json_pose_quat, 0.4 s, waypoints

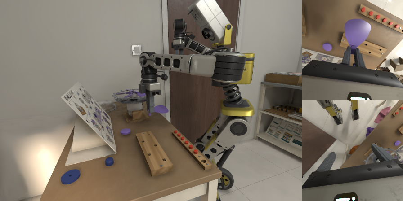R 275 48 343, 0 0 -100, 0 100 0, 110. L 310 460 155, 2 3 -100, -74 68 1, 13. Base. Camera 54 1016 371, 39 -88 -28, -92 -39 -6
{"right": {"position": [0.275, 0.048, 0.343], "rotation": [0.000, 0.000, 1.000, 0.000], "gripper": 0.110}, "left": {"position": [0.310, 0.460, 0.155], "rotation": [0.016, -0.403, 0.915, 0.010], "gripper": 0.013}, "base": [0.000, 0.000, 0.000]}

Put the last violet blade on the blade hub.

{"left": {"position": [0.396, 0.354, 0.210], "rotation": [0.011, -0.440, 0.898, 0.005], "gripper": 0.000}}
